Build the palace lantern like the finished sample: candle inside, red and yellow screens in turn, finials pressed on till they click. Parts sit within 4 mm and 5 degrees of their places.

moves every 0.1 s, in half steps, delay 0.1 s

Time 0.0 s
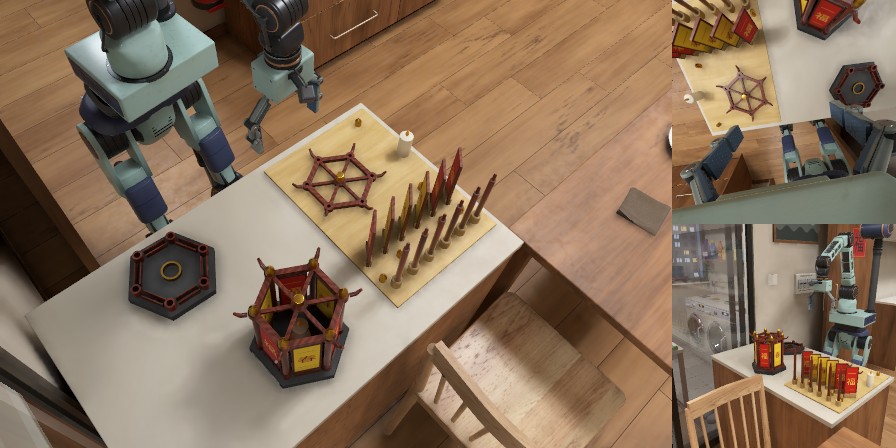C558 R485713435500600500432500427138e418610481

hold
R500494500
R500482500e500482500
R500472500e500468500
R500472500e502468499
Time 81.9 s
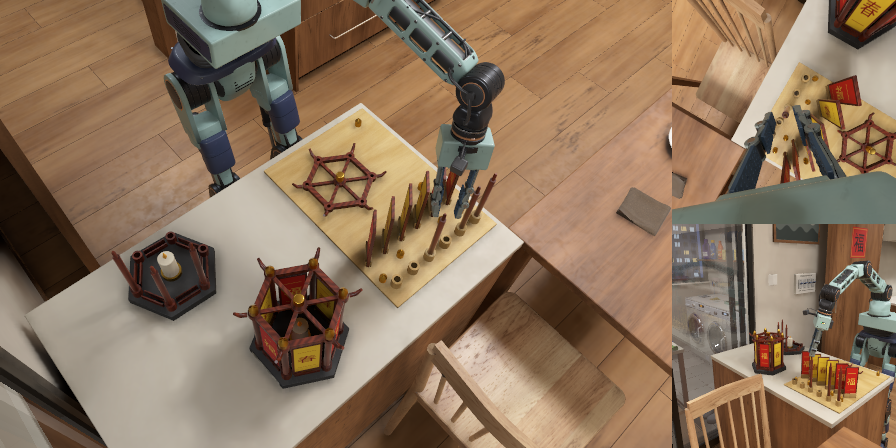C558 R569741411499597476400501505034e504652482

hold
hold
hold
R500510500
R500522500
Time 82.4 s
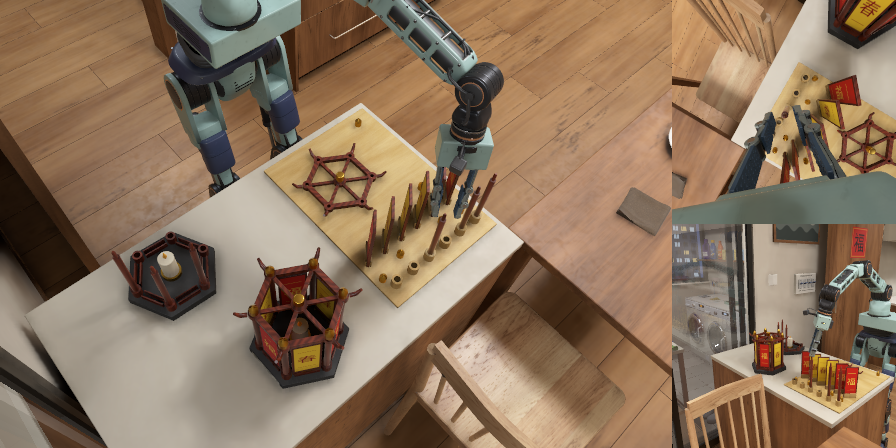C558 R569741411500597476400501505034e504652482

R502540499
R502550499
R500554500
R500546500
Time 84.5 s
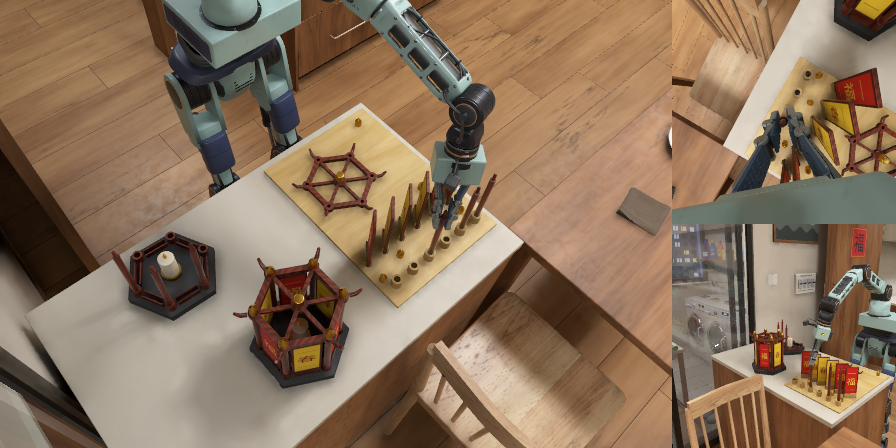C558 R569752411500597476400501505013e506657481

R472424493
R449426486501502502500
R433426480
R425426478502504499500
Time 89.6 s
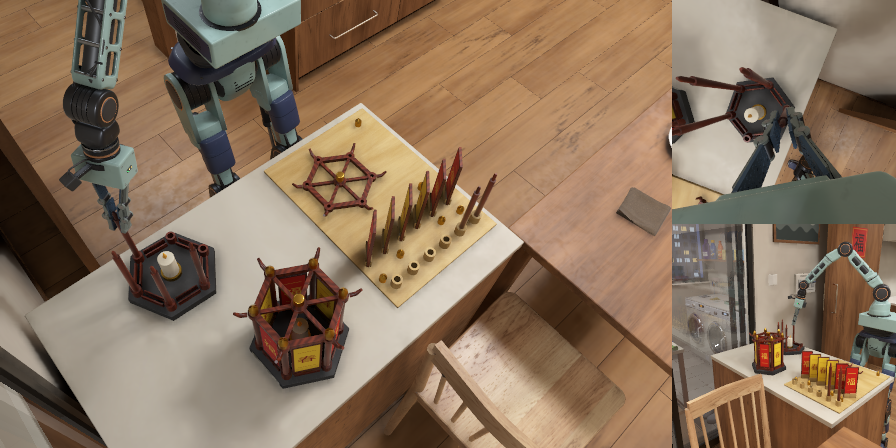C558 R401752402495597476403500523013e423625481

R501514502
R501506502
hold
hold
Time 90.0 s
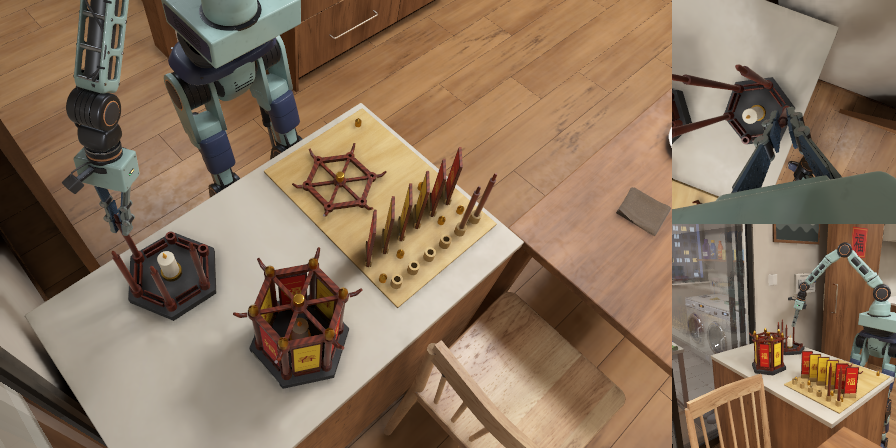C558 R401753402494597476403500523013e423626480

R500506500502500499521
hold
hold
hold
hold
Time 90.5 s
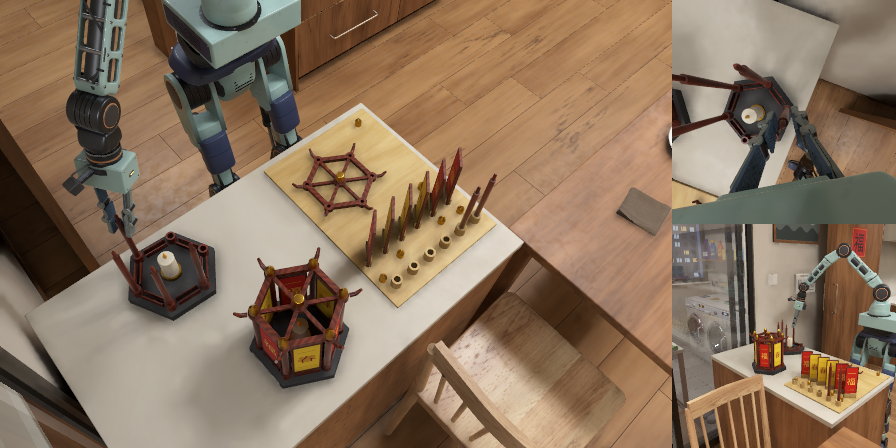C558 R401754402495597476403500523032e423627479

hold
hold
hold
hold
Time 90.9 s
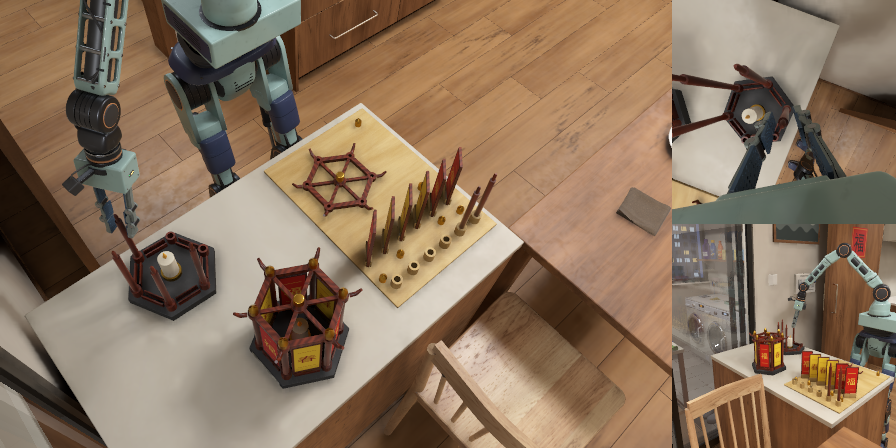C558 R401754402495597476403500523034e423627479

hold
hold
hold
hold
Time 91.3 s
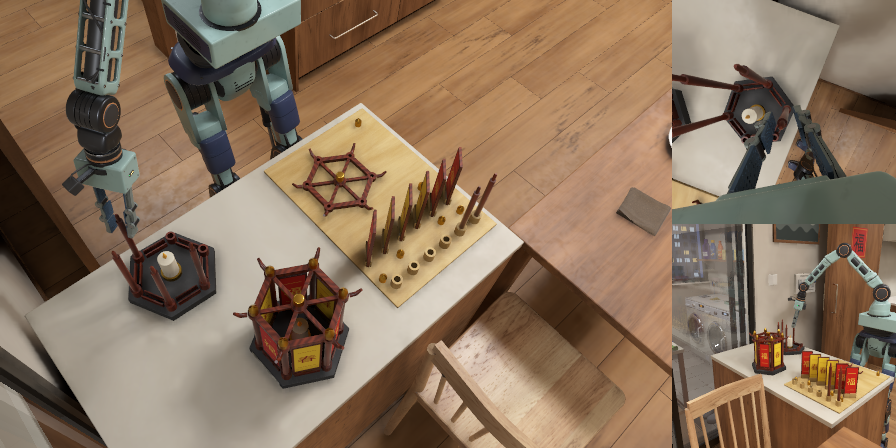C558 R401754402495597476403500523034e423627479

hold
hold
hold
R500484500
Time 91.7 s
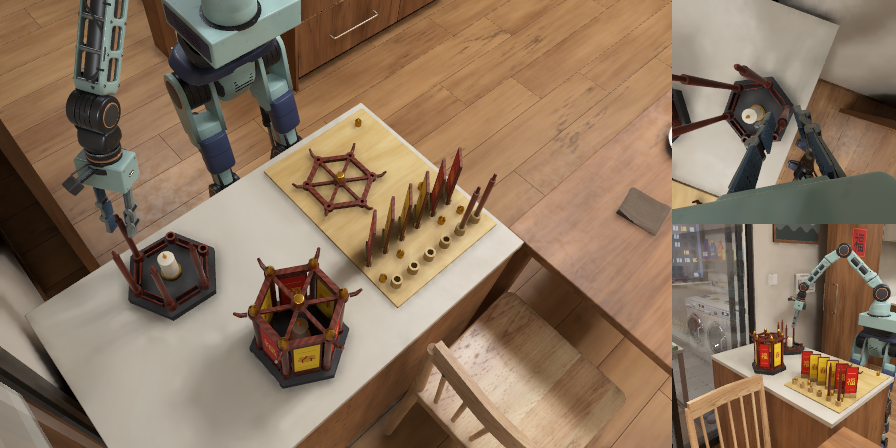C558 R401754402495597476403500523034e423627479

R500464500
R500438500
R504420500
R519426502500496500500
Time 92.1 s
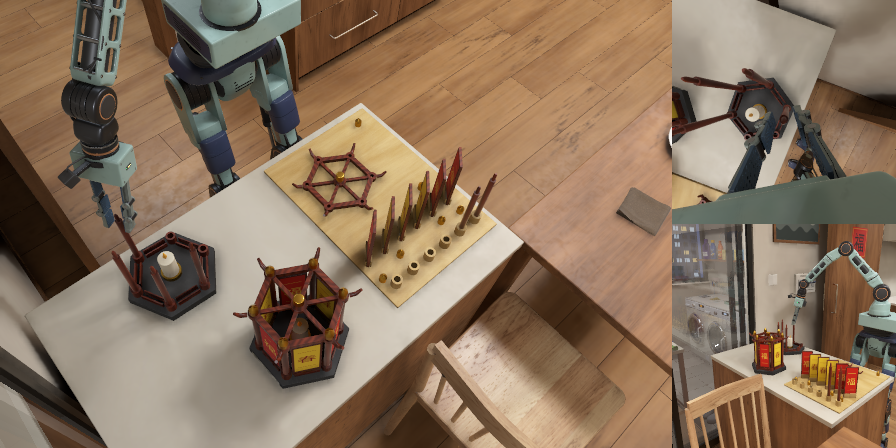C558 R401747402495597476403500523034e424623483

R537446504500492500500
R566474509500486500500
R590492513500480500500
R605498512502478499500
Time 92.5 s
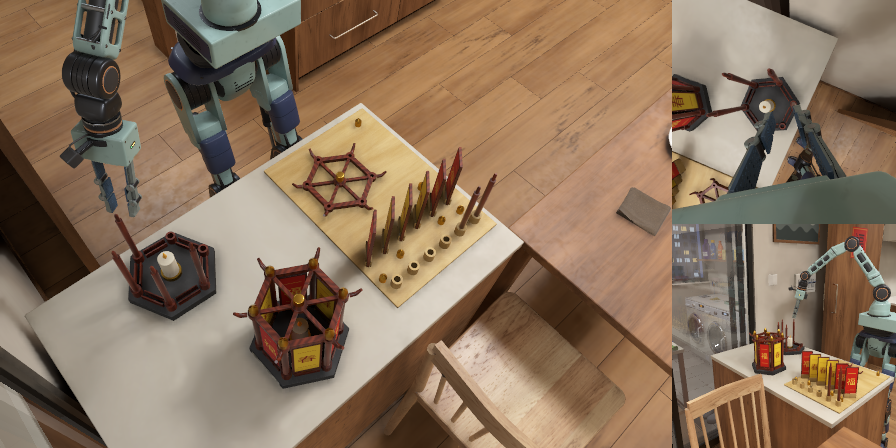C558 R409735403496597475401500517034e429617490

R610500513502478499500
R611502514500476500500
R611500516499476498500
R611498514499476498500
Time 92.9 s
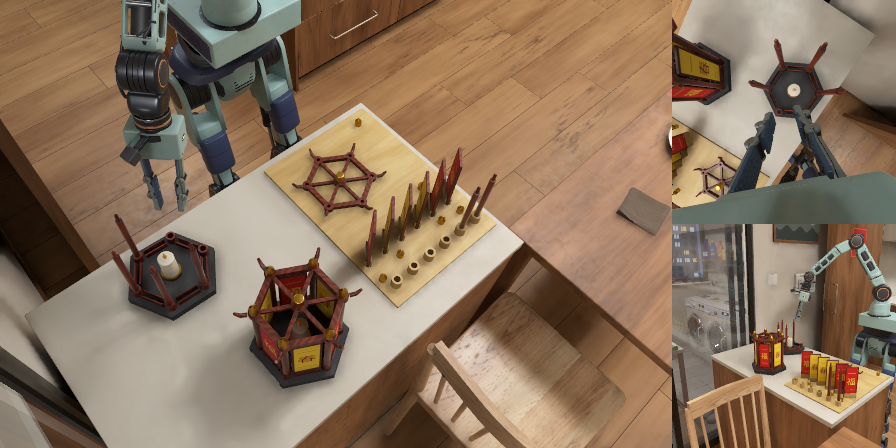C558 R432735406500597475400500500034e436614493

R608500513502476499500e522496505
R611500514502476499500e522498501
R611502516502476499500
R609502515500478500500
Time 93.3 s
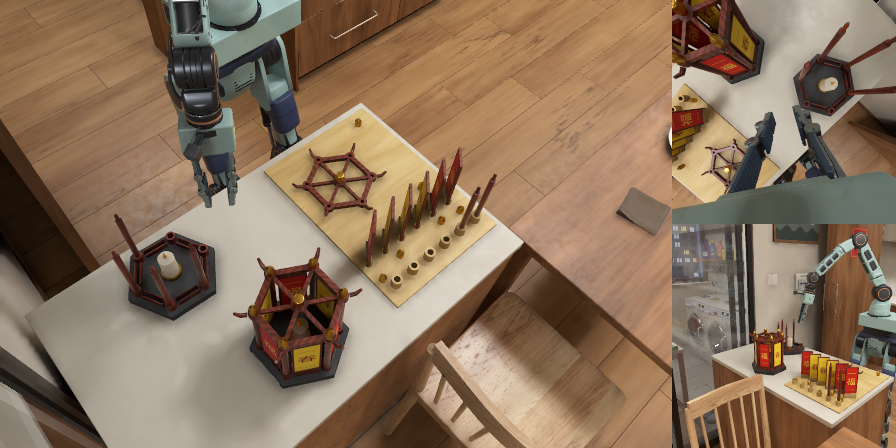C558 R456734409505597476402500482034e442612494

R611502514499478498500
R611500514499476498500
R609500515500476500500
R611500514500476500500
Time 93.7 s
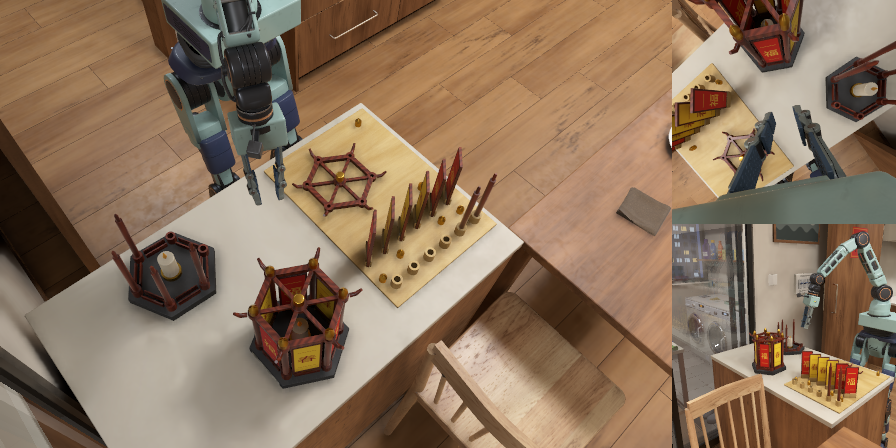C558 R480735413509597477406500465034e450613493

R611500514501476497500
R611500514501476497500
R611500514500476500500
R611500514500476500500
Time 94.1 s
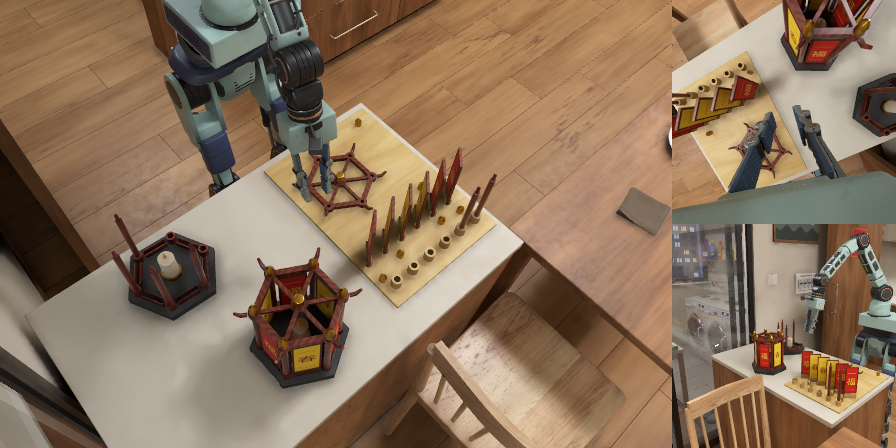C558 R504735416513597479414500449034e457615491

R609500515499478498500
R609500515499478498500
R611500514499476498500
R611502514500476500500
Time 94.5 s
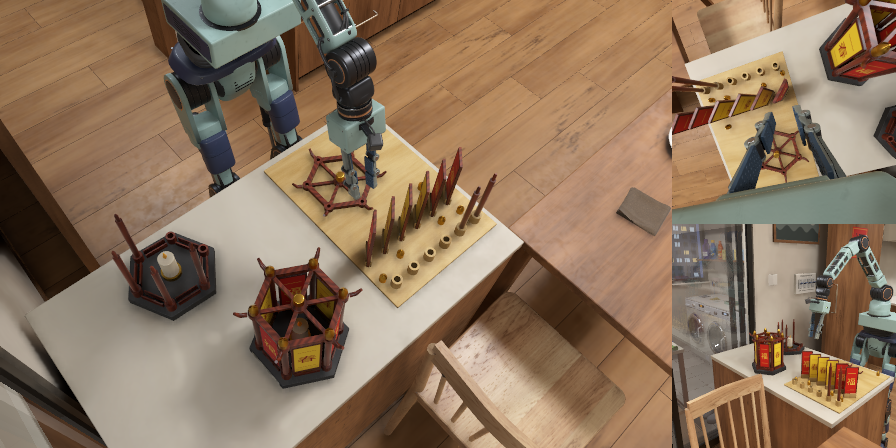C558 R528735420516597482424500435034e467620487

R611502514500476500500e544536477
R611500516499476498500e545540479
R609500515499478498500e549542482
R609500515499478498500e555546485
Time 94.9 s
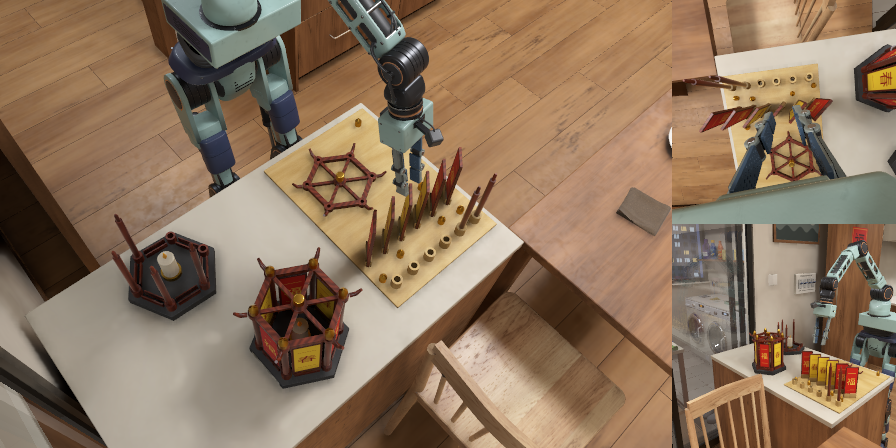C558 R552735423519597485437500422034e477628483

R611500514499476498500
R609502515499476498500
R603504513499478498500
R583512512499482498500
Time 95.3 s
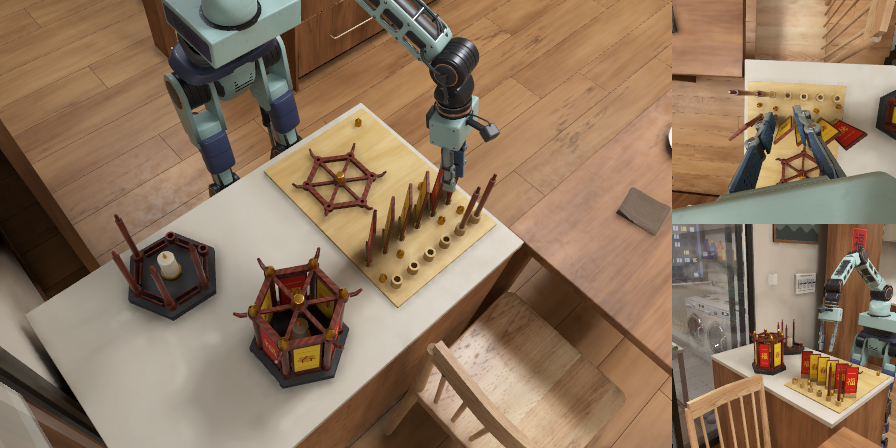C558 R576735427521597489452501412034e491639480

R562520509499486498500
R533524504
R512526501499498498500
R502518499
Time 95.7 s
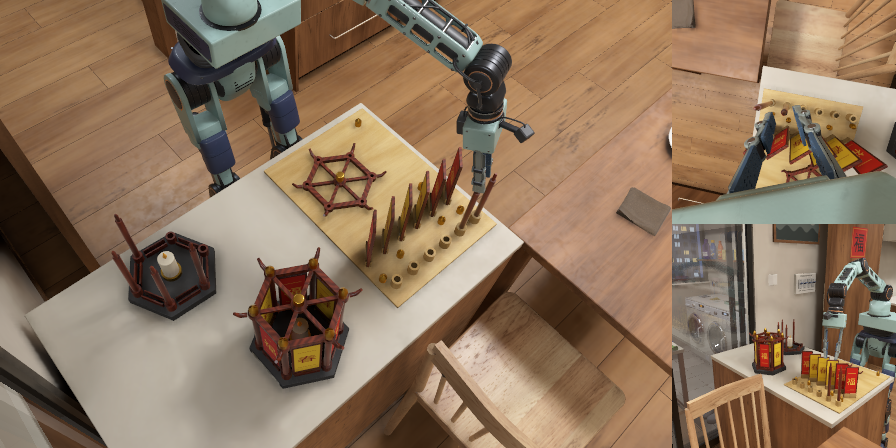C558 R589738429522597491461501408034e500651479

R499508498
hold
hold
hold
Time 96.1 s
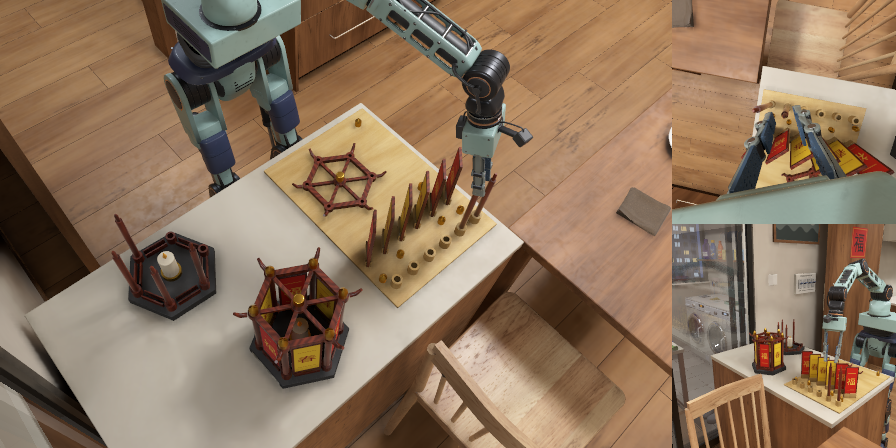C558 R589741429523597491461501408034e500652479

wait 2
R500510500
R501522502
R501540502
R501550502
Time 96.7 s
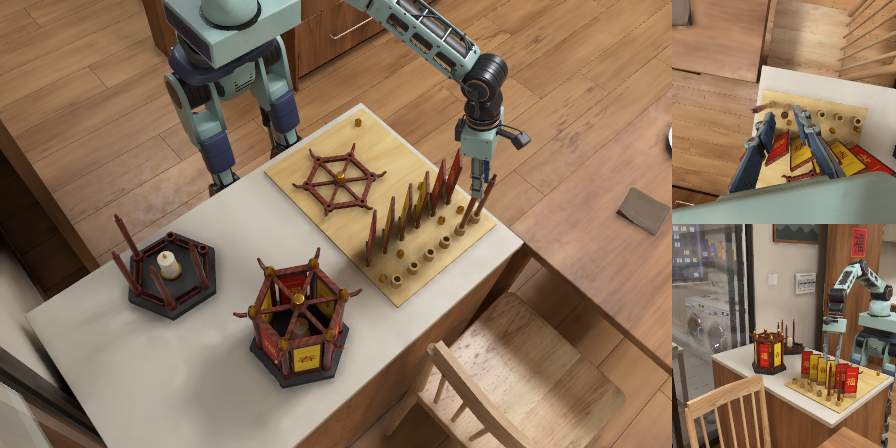C558 R590744429523597491461501408034e501652478

R500552500
R500544500
R498534501
R500522500
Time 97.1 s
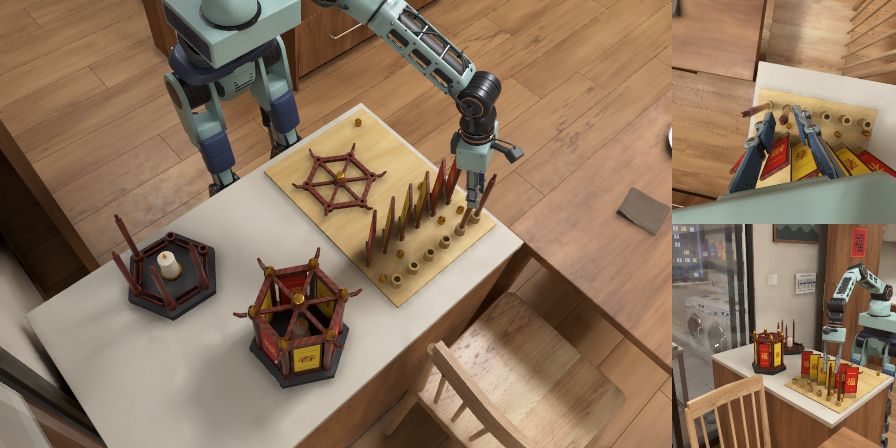C558 R590755429523597491461501408034e502657477

hold
hold
R500500500500500500474
hold
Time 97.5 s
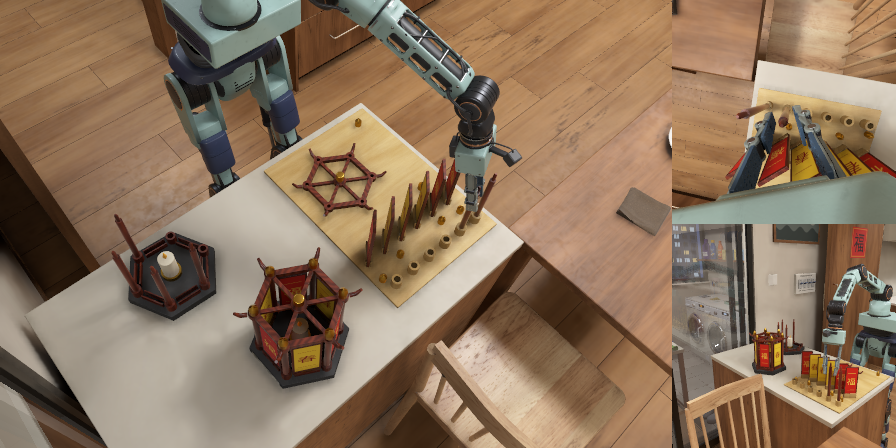C558 R590756429523597491461501408034e502658477

hold
hold
hold
hold
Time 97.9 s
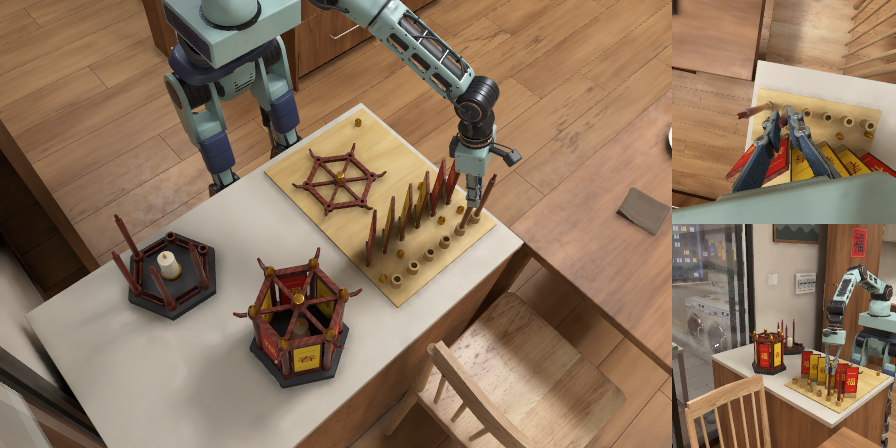C558 R590756429523597491461501408013e503658477

hold
hold
R500484500
R500468500
R497448499
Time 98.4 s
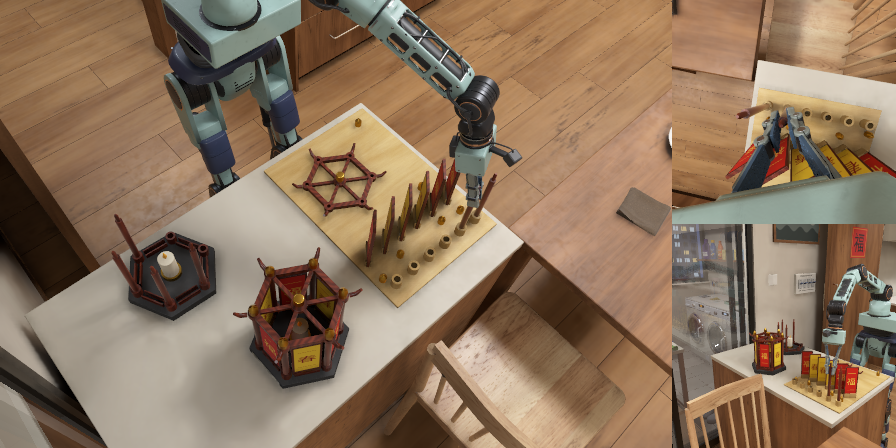C558 R590755429523597491461501408013e502657477

R496438495
R483448483500504500500
R468470469500510500500
R446488450501516502500
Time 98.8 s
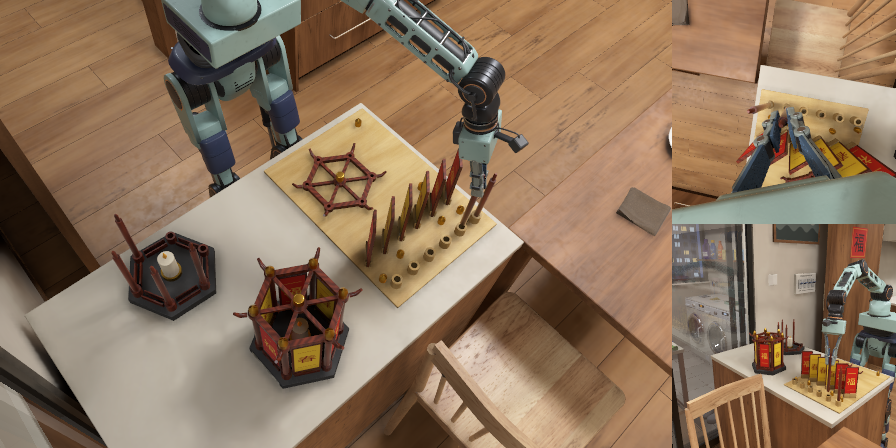C558 R588744428523597490460500408013e500652478

R429496434500520500500
R420498425500522500500
R419498426500522500500
R421498426500522500500e459498475
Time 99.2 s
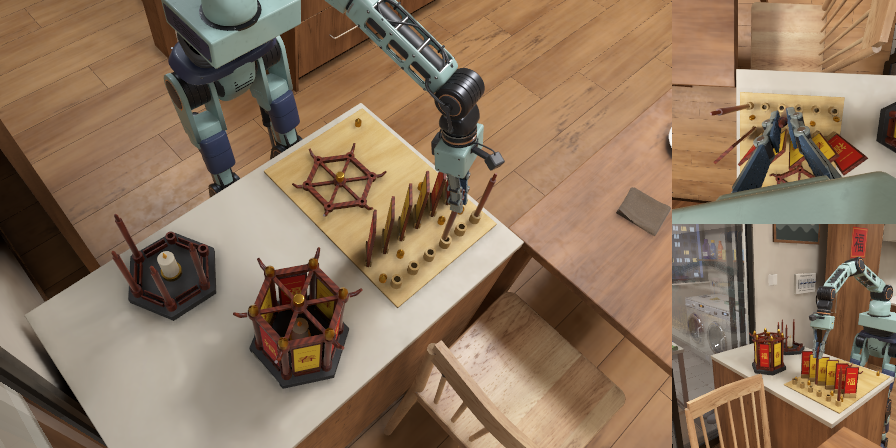C558 R574742414522597487448501415013e493649474

R419498427500524500500e459500475
R413500433501524502500e460496481
R407498442498524501500e458484486
R400498461498526501500
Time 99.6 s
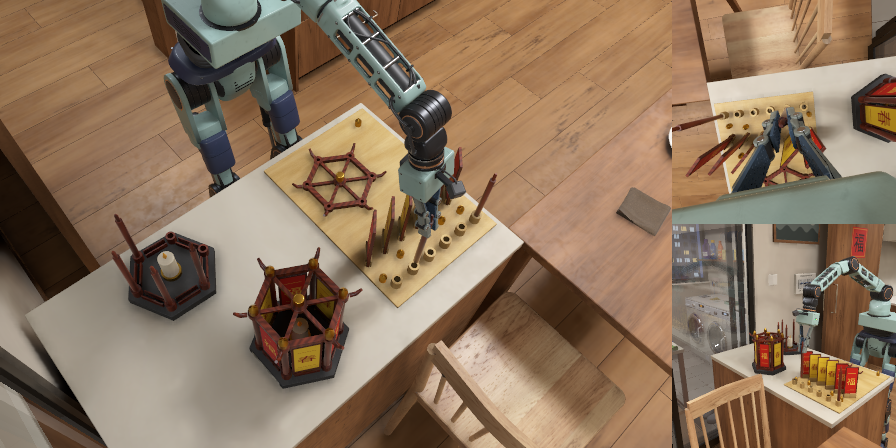C558 R556742399519597484434501425013e484648469

R392496478500526500500
R391496494501524502500
R390498505501524502500
R391498513501524502500
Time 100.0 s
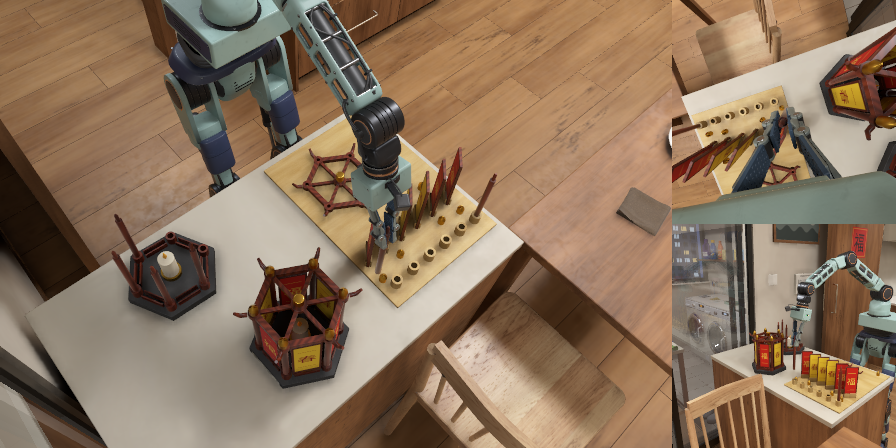C558 R534742393516597480421501439013e473639470

R391498518500522500500
R391498518500522500500
R391498518503524501500
R393498517503522501500
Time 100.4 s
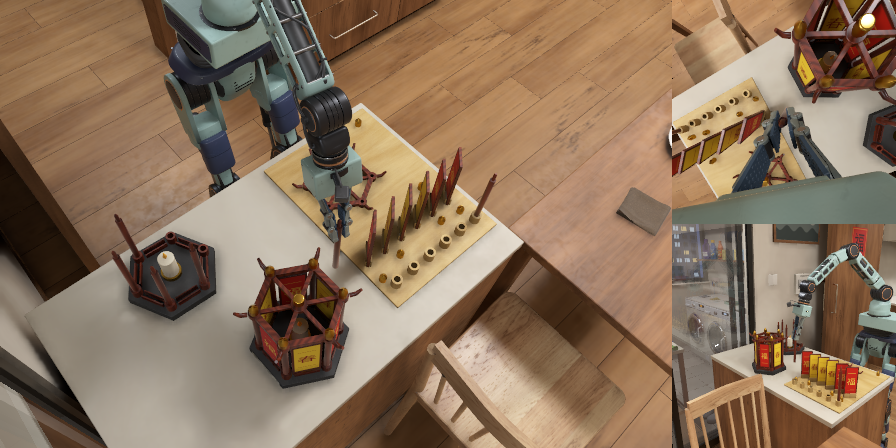C558 R510741396512597477411500454013e462628476

R391498518501522502500
R391498518501522502500
R391498518501524502500
R393498517503524501500
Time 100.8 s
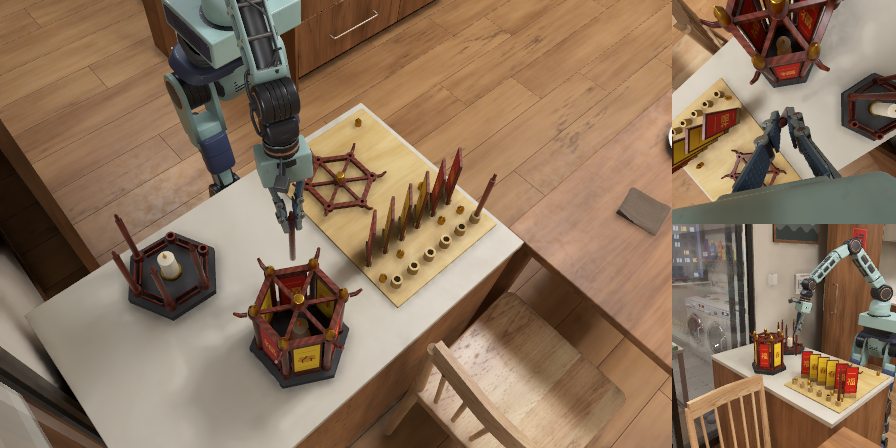C558 R486741400508597476405500469013e454621482

R393498517500522500500
R391498518500522500500
R391498518500522500500
R393498517501522502500
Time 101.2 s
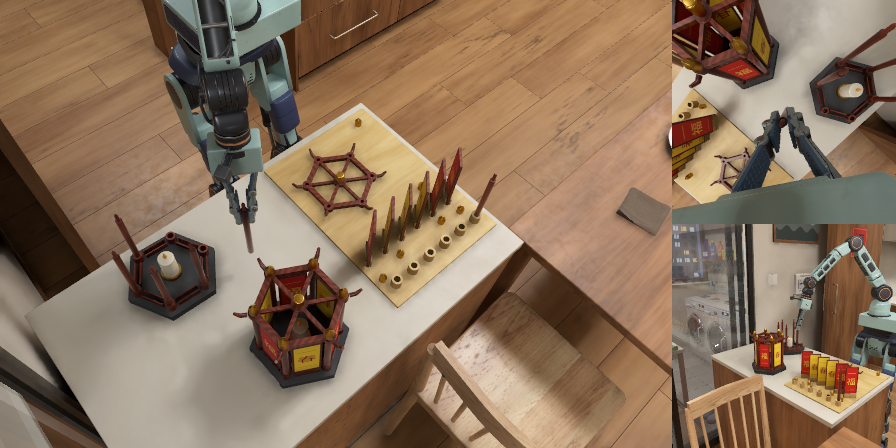C558 R463741403504597475401501486013e446617486

R398500517503522501500
R418508514501518502500
R440518508501512502500
R469524504500508500500
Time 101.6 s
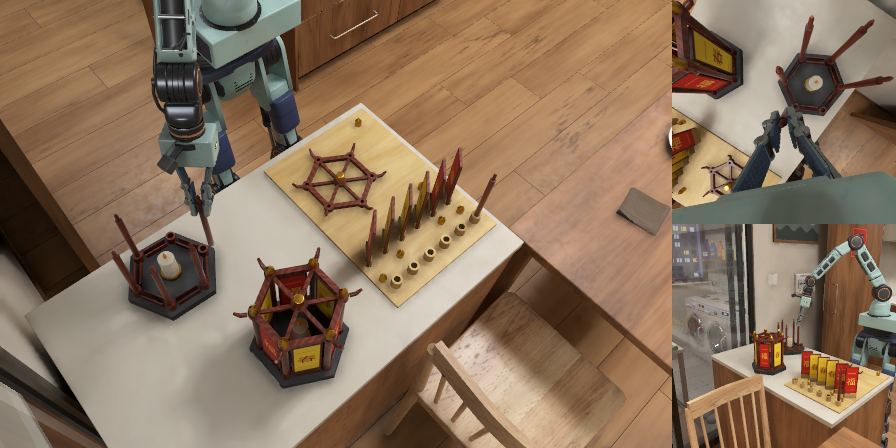C558 R441741407500597475400501502013e439615489

R487526501
R498518501
R503508501e493504494
hold
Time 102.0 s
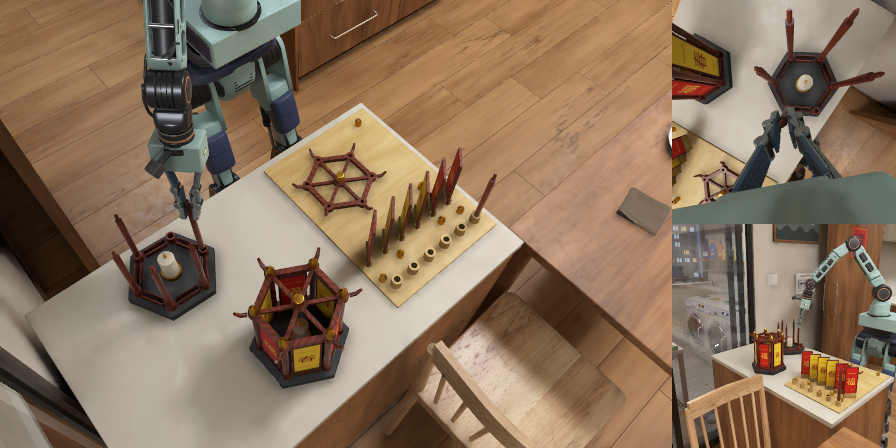C558 R437746407499597475400501505013e438617487

hold
R500500500
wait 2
R500502500
R500506500
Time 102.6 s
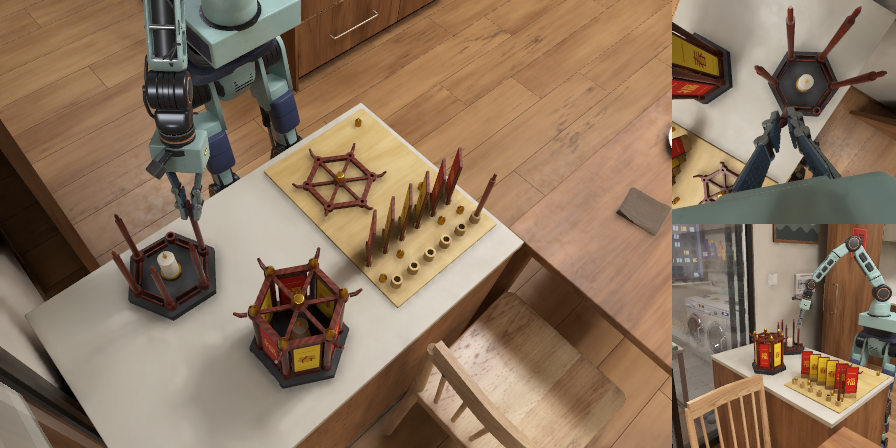C558 R437746407499597475400501505013e437617487

R500510500
R500514500
R500520500
R500526500
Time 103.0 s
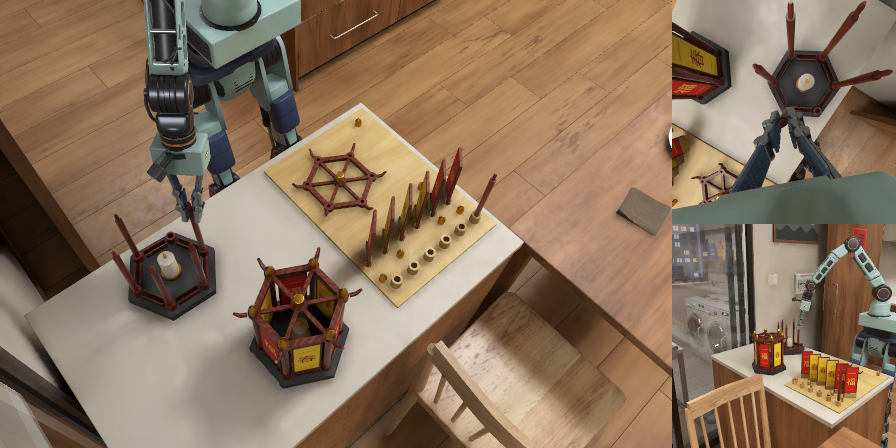C558 R437749407499597475400501505013e437618486

R500528500
R500524500
R501514502
hold
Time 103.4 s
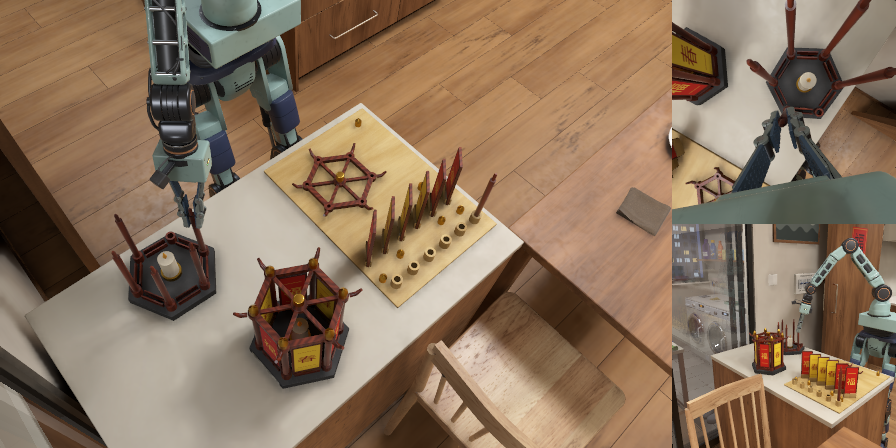C558 R437753407499597475400501505013e437620483

hold
hold
R500508500502500499521
hold
hold
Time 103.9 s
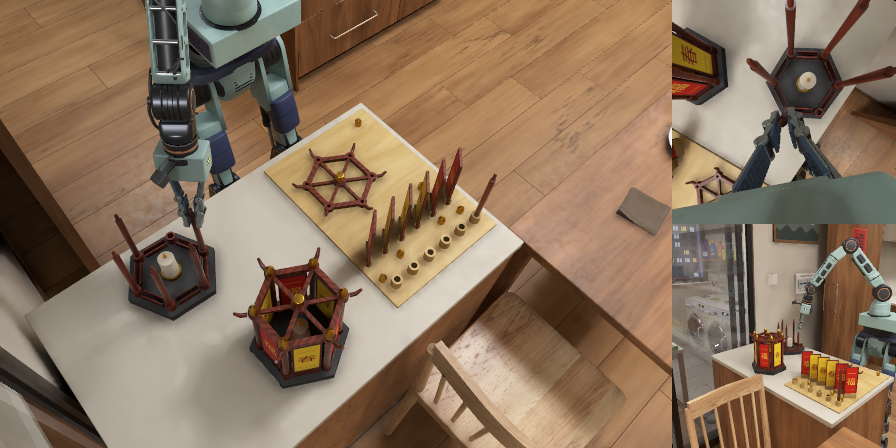C558 R437754407499597475400501505014e437621482

hold
hold
hold
hold
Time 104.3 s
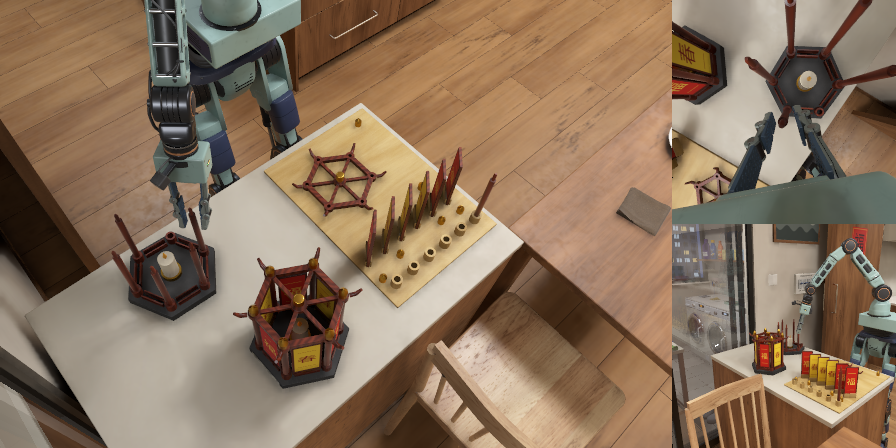C558 R437755407500597476400501505034e437621482

hold
hold
hold
hold
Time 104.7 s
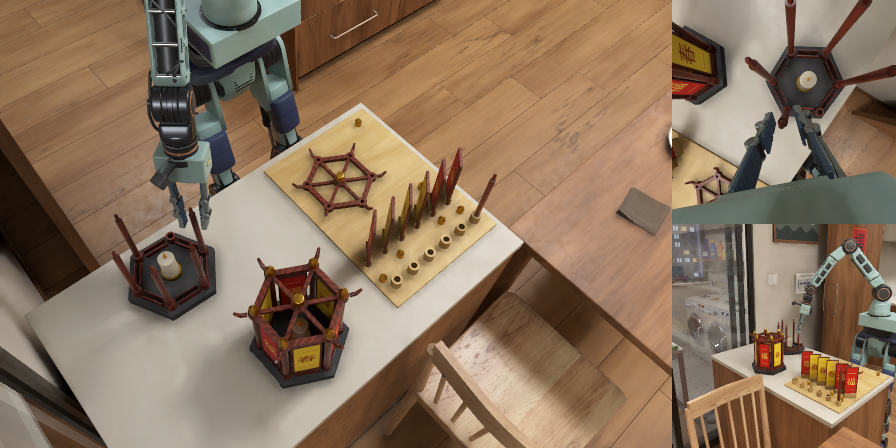C558 R437754407500597476400501505034e437621482

hold
hold
hold
R500484500
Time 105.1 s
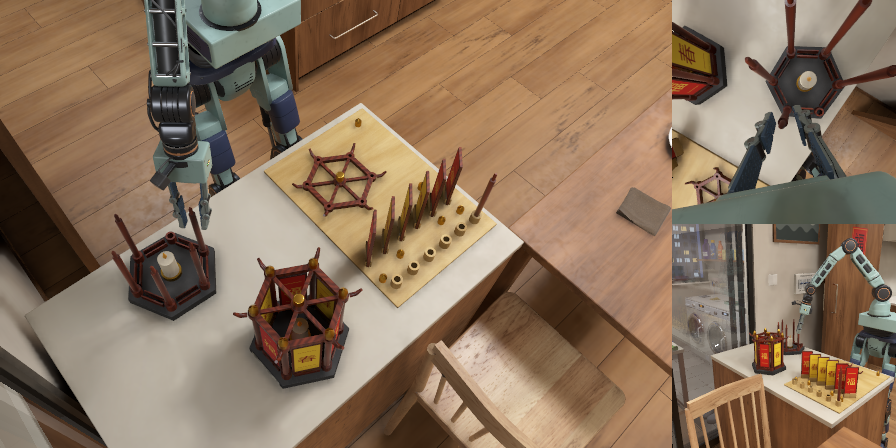C558 R437754407500597476400501505034e437621482

R500466500
R500438500
R503420501
R517424503500496500500
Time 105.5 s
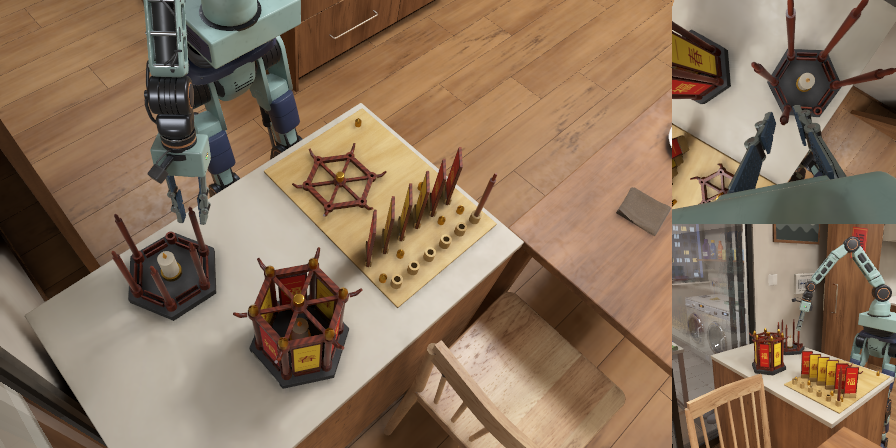C558 R437747407500597475400501505034e437618486

R537444507500494500500
R565472511500488500500
R589492516500484500500
R603500518500482500500
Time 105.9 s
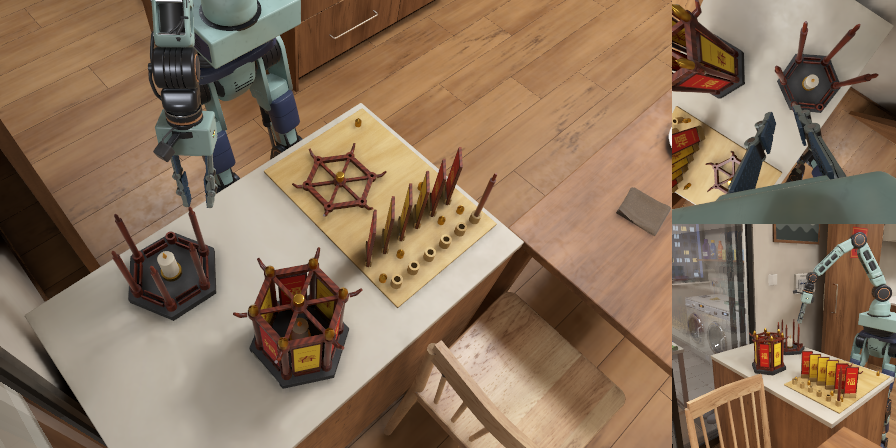C558 R445735409501597475400501500034e440612494

R610500517500480500500
R610500519500478500500
R610500521500480500500
R609500520502480499500
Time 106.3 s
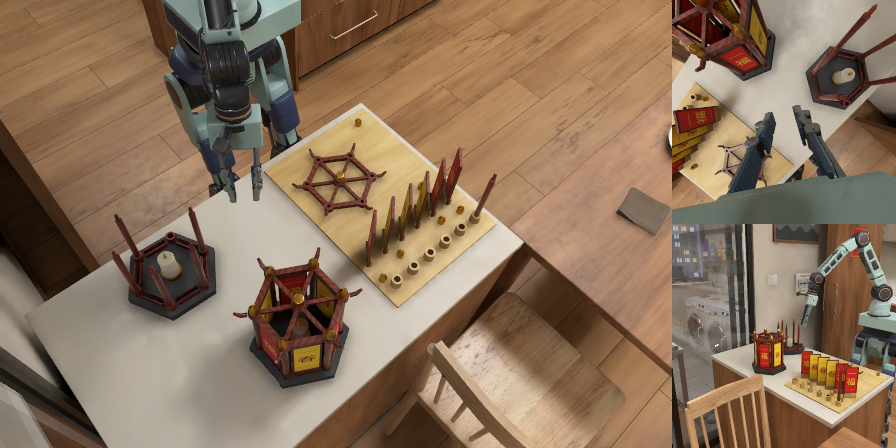C558 R468735413504597475401500485034e448611496

R609500520502480499500
R609500520499480498500
R609500520499480498500
R609500520500480500500
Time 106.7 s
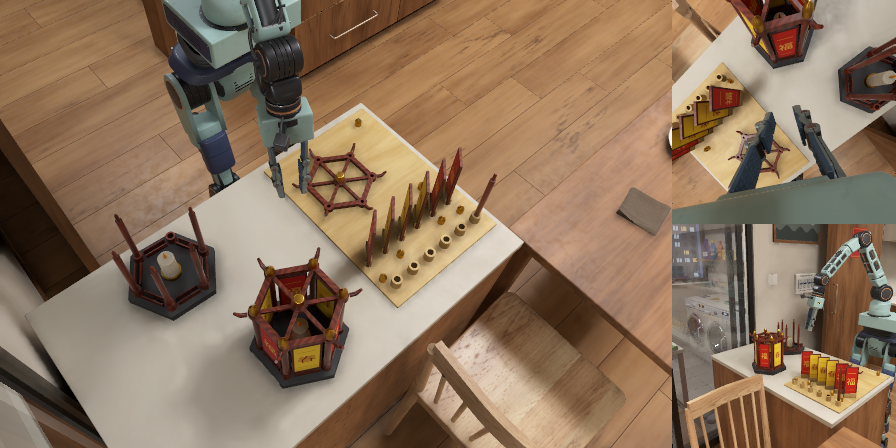C558 R492734418508597476404500471034e455612495

R610500519500478500500e531514486
R610500519499478498500
R607500521499480498500
R609500520500480500500
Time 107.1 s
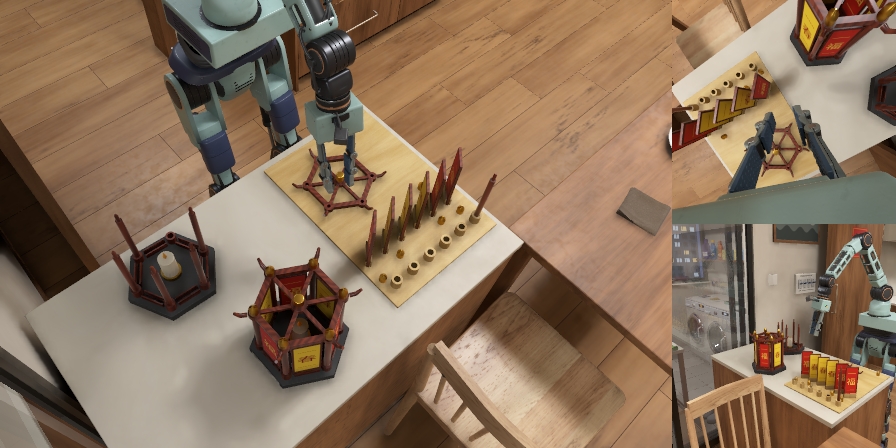C558 R515734422511597478410500456034e463615493

R610500519500480500500
R610500519499480498500
R609500520499480498500
R610500521499480498500
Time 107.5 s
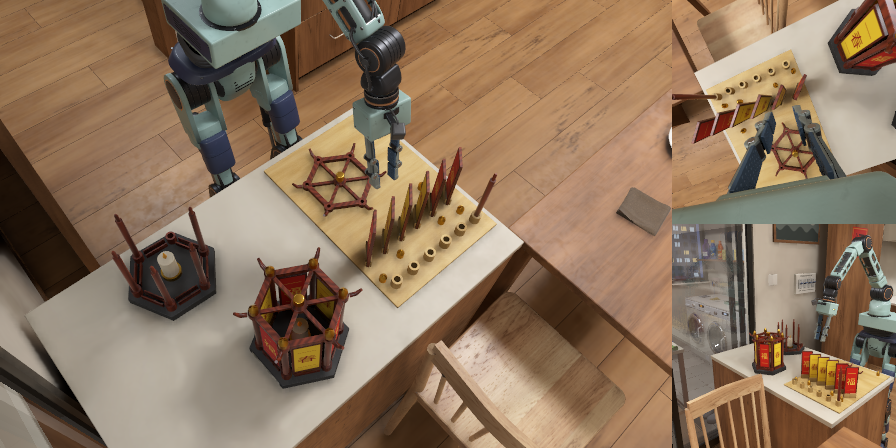C558 R539734427514597480418500443034e473620490

R609502520499480498500
R609500520499480498500
R609500520500480500500
R610500521500480500500
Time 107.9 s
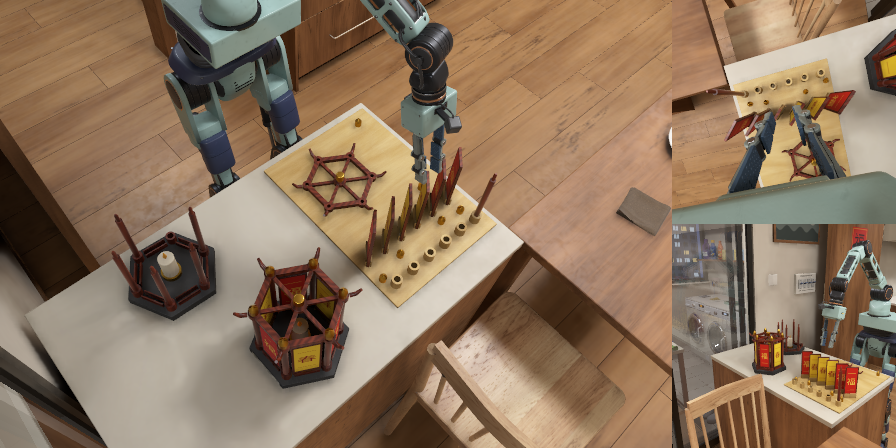C558 R563734431517597482427500432034e485628487

R610502521499478498500
R609500520499478498500
R602502519499480498500
R582512515499486498500
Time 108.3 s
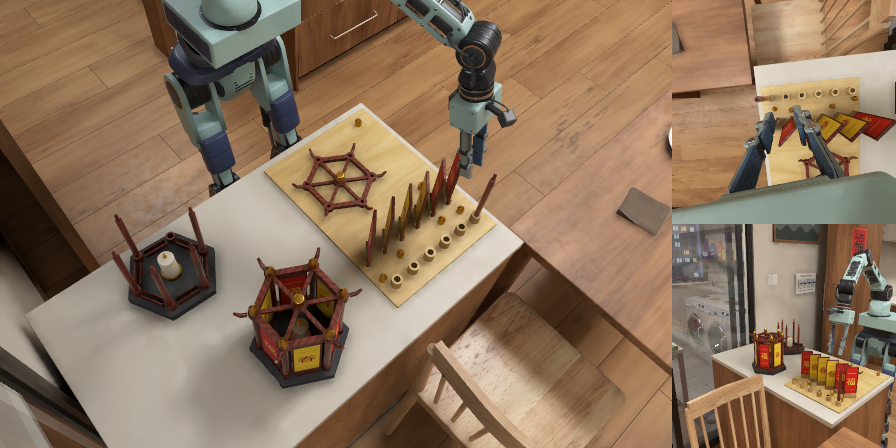C558 R586734436519597485439500421034e499641485

R558520510499490498500
R533524504
R514526502499498498500
R502518499
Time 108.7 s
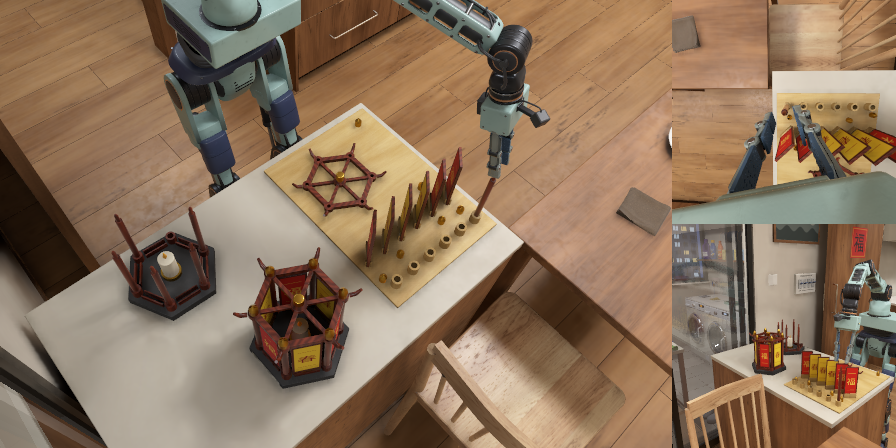C558 R599738439521597487445500416034e508653486

hold
R499500498
hold
hold
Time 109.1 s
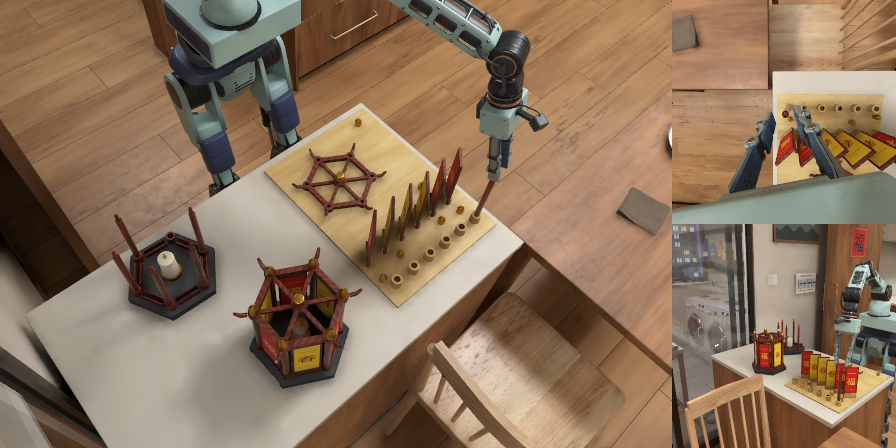C558 R600740438521597487445501416034e508654486

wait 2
R500510500
R500524500
R500542500
R500552500
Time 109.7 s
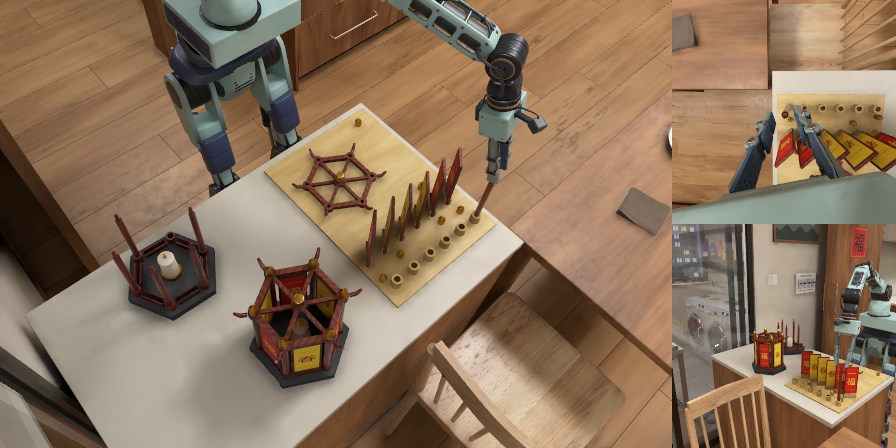C558 R600743438521597487445501416034e509654485

R500554500
R502546499
R500534500
R500522500
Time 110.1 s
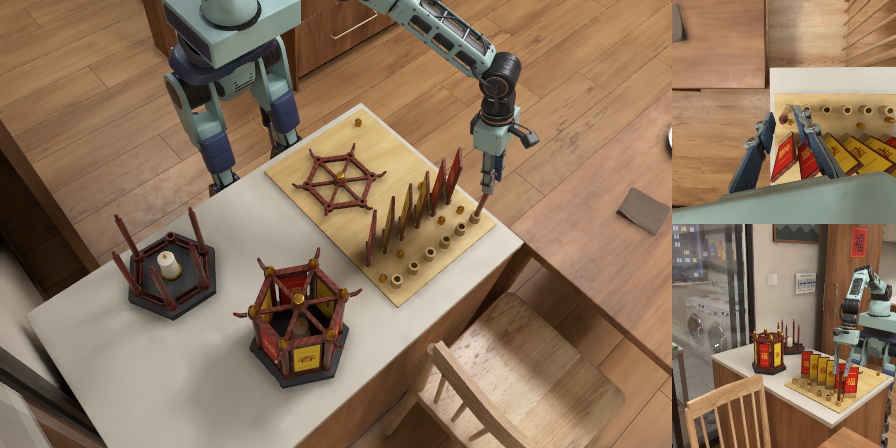C558 R600754438521597487445501416034e510659484

R500510500
hold
hold
R500500500500500500474
